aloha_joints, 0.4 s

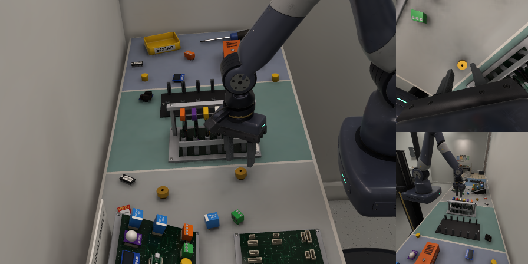R joints -7 32 111 0 37 -58, 406 43 61, 1 0 -100, 91 -43 0, 42. Torso joints 541. Base. Camera 379 1044 865, 10 -80 -59, -100 -7 -7
[-0.121, 0.560, 1.933, 0.006, 0.640, -1.016, 0.38, 0.541, 0.000, 0.000, 0.000]

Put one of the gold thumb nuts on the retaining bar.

[-0.121, 0.585, 1.935, 0.006, 0.614, -0.997, 0.38, 0.541, 0.000, 0.000, 0.000]
